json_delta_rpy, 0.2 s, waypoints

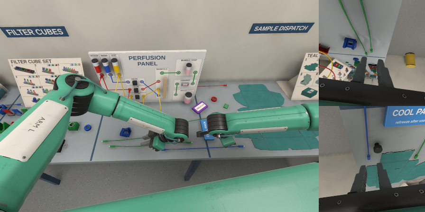R 390 -392 116, 5 -56 -83, 100 2 5, 22. L 442 3 117, 23 68 -70, -94 33 1, 22. Base. Camera 129 -17 759, 62 -10 -78, -17 -99 0

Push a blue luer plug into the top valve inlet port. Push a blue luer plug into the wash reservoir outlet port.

{"right": {"position": {"x": -0.4, "y": 1.3, "z": -0.3}, "rotation": {"roll": -0.1, "pitch": 0.0, "yaw": 0.0}}, "left": {"position": {"x": 0.4, "y": 0.7, "z": -0.2}, "rotation": {"roll": -0.1, "pitch": 0.0, "yaw": 0.0}}, "base": {"forward": -9.8, "left": -81.0, "turn_left": 1.7}}
